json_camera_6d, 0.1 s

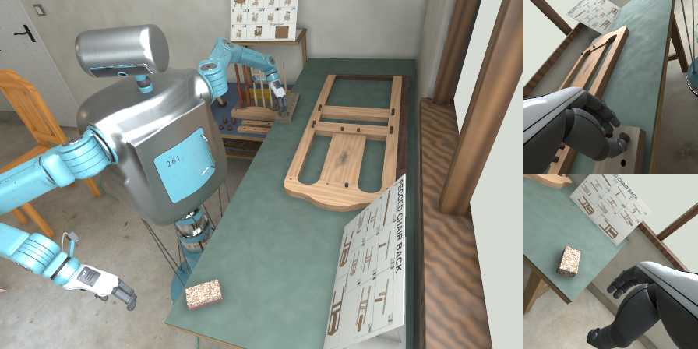R -361 314 829, 13 75 65, 96 7 -27, 64, tips 15 7 124, 21 86 125, 5 86 125. L 89 -323 1631, 13 75 65, -50 -52 69, 20, tips 16 -29 125, 23 -64 126, 6 -64 125. Base. Camera 896, -13 -75 -65
{"right": {"position": [-0.361, 0.314, 0.829], "rotation": [0.245, -0.663, 0.708, 0.961, 0.072, -0.266], "gripper": 0.064, "thumb": [0.015, 0.007, 0.124], "index": [0.021, 0.086, 0.125], "middle": [0.005, 0.086, 0.125]}, "left": {"position": [0.089, -0.323, 1.631], "rotation": [-0.856, 0.412, -0.312, -0.502, -0.516, 0.694], "gripper": 0.020, "thumb": [0.016, -0.029, 0.125], "index": [0.023, -0.064, 0.126], "middle": [0.006, -0.064, 0.125]}, "base": [0.000, 0.000, 0.000]}

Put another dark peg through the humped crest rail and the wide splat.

{"right": {"position": [-0.361, 0.314, 0.829], "rotation": [0.245, -0.663, 0.708, 0.961, 0.072, -0.266], "gripper": 0.064, "thumb": [0.015, 0.007, 0.124], "index": [0.021, 0.087, 0.125], "middle": [0.005, 0.087, 0.125]}, "left": {"position": [0.089, -0.315, 1.637], "rotation": [-0.856, 0.413, -0.312, -0.502, -0.516, 0.694], "gripper": 0.020, "thumb": [0.015, -0.029, 0.124], "index": [0.023, -0.065, 0.126], "middle": [0.007, -0.064, 0.125]}, "base": [0.000, 0.000, 0.000]}
